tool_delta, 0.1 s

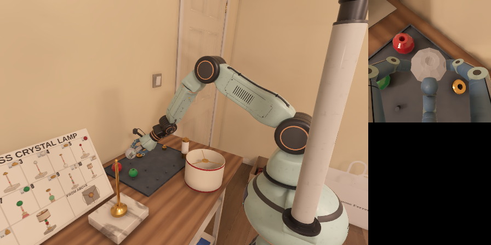R -227 545 915, -69 73 2, 26 21 94, 47, tips 0 -40 136, 29 19 147, 18 -10 95. Base. Camera 612, 2 35 93, 100 -7 0

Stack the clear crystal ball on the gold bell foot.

R507489484501500499485t500503499i498494499m500500500 B500500500
